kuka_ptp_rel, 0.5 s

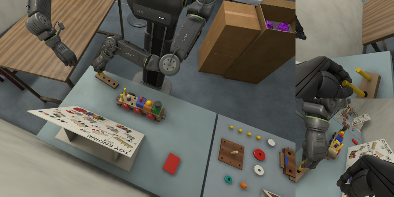R joints 75 74 -85 107 112 -56 -53, 452 -270 207, 0 0 -100, 26 97 0, 0, tips 9 39 102, 18 40 105, 6 37 57, -8 34 51, -18 33 46. L joints 54 -2 -92 96 24 -71 57, 364 -198 97, 0 0 -100, -71 71 0, 4, tips 13 -31 104, 20 -48 106, 5 -46 105, -8 -33 51, -18 -33 46. Torso joints 797. Base. Camera 780 215 801, -44 -12 -89, -38 92 6

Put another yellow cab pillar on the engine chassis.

R: PTP_REL {A1 -0.05, A2 -0.02, A3 -0.04, A4 0.04, A5 -0.08, A6 0.09, A7 0.04}
R: SET_index({index_x -0.9, index_y -0.8, index_z 0.1})
L: PTP_REL {A1 4.55, A2 8.52, A3 4.42, A4 -0.27, A5 8.02, A6 6.27, A7 -8.01}
L: GRIP(0.0)
L: SET_ring({ring_x 0.1, ring_y 0.1, ring_z -1.7})
L: SET_little({little_x -0.4, little_y 0.0, little_z -1.1})
